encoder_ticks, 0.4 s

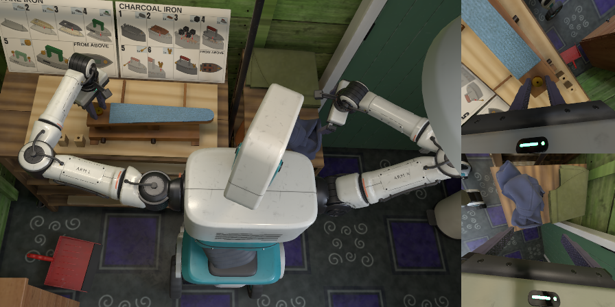R joints -4 129 18 133 -71 62 -21, 387 -301 272, 34 -6 -94, 90 -29 34, 128. L joints 95 80 -91 97 -89 93 -102, 414 474 159, 0 0 -100, -87 50 0, 38. Torso joints 371. Base. Camera -300 158 1425, 41 -10 -91, -1 -99 11
2001,3518,2254,3559,1240,2752,1812,128,3124,2959,1010,3155,1037,3110,882,38,371,0,0,2048

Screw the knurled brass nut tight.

2002,3519,2254,3558,1241,2753,1812,128,3099,2959,1039,3154,1034,3115,1458,38,371,0,0,2048
